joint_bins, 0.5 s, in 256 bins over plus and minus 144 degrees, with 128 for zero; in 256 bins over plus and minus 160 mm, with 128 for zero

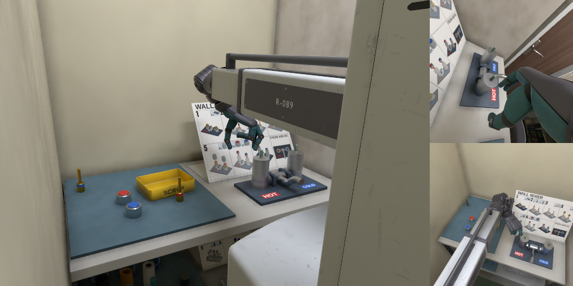R joints -1 91 133 -34 -104 109, 636 -92 166, 1 1 -100, -37 -93 -1, 63, tips 15 8 122, 24 86 123, 6 87 123, -8 31 78, -18 32 70. Torso joints 699. Base. Camera -147 353 433, 88 -39 -28, -40 -92 2

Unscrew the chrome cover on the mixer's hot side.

134 128 152 129 125 131 173 128 128 128 128 128 128 128 128 128 128 128 128 128 128 128 128 128 128 128
